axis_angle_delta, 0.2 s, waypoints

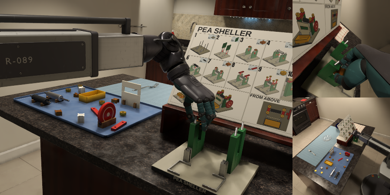R 685 -151 110, 4 -6 -100, 20 -98 6, 17, tips 16 32 121, 22 64 123, 5 65 123, -13 76 120, -28 82 106. Base. Camera 89 -548 381, 67 69 -29, 73 -68 7

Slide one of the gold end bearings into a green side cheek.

position: 0.0 0.0 -2.2; rotation: 0.60 -0.23 -0.76 0.1; gripper: 0.2; thumb: 0.3 2.5 -1.1; index: -0.1 -1.6 -0.4; middle: 0.0 -1.0 -0.3; little: 0.0 0.0 0.0
base: 0.0 0.0 0.0
